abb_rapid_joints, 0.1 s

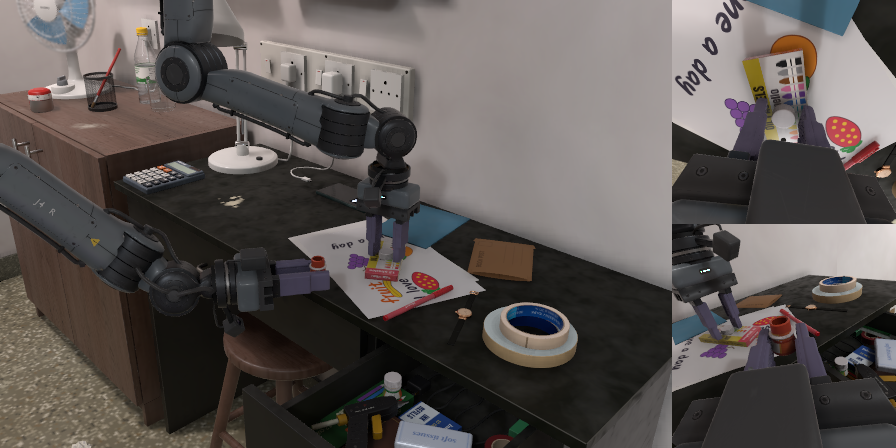R joints 7 -3 -65 43 17 39 16, 370 171 188, 61 79 0, 79 -61 0, 27. L joints -4 -7 18 89 38 -81 44, 354 359 153, 0 0 -100, 99 17 0, 37. Torso joints 557. Base. Camera 953 -455 660, -60 68 -41, 75 66 0
T_ROB_R: MoveAbsJ [7.3,-3.3,-65.2,42.7,16.8,38.9,16.1], vmax, fine, tool0;
T_ROB_R: g_MoveTo 26.8;
T_ROB_L: MoveAbsJ [-4.3,-7.0,17.6,89.2,37.5,-80.9,44.1], vmax, fine, tool0;
T_ROB_L: g_MoveTo 37.0;
Set_torso [556.8];
Set_base [0.0,0.0,0.0];

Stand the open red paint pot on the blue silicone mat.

T_ROB_R: MoveAbsJ [7.2,-3.3,-65.2,42.6,16.8,38.9,16.1], vmax, fine, tool0;
T_ROB_R: g_MoveTo 0.2;
T_ROB_L: MoveAbsJ [-4.7,-6.4,16.7,90.4,38.2,-82.1,44.3], vmax, fine, tool0;
Set_base [0.0,0.2,0.0];
